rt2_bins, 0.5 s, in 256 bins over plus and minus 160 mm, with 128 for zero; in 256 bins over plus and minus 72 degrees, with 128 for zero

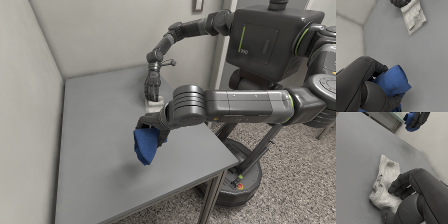R 429 -256 207, 14 18 -97, 58 78 23, 36, tips 16 26 123, 21 75 125, 4 77 125, -12 76 121, -27 78 110. L 634 81 304, 31 -2 -95, 8 100 0, 16, tips 15 -32 124, 21 -63 125, 4 -63 125, -12 -58 122, -27 -60 110. Base. Camera 794 405 707, -43 -65 -62, -83 56 0

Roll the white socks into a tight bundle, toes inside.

0 131 132 128 133 124 128 254 128 135 126 128 119 127 128 119 127 128 119 128 128 118 127 128 128 128 128 128 128 216 128 128 128 128 128 128 128 128 128 128 128 128 128 128 128 128 128 128
